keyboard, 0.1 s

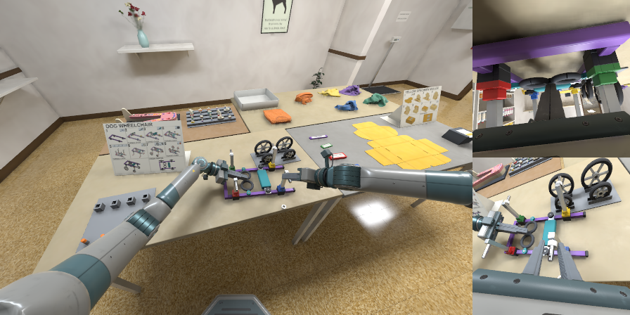R 237 557 466, -40 70 59, 90 42 11, 30. L 46 667 555, 87 48 10, -12 0 99, 0. Base. Head 0 43. Camera 710, 0 68 73, 100 0 0

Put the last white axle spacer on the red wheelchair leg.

R> a1 r7 L> z5
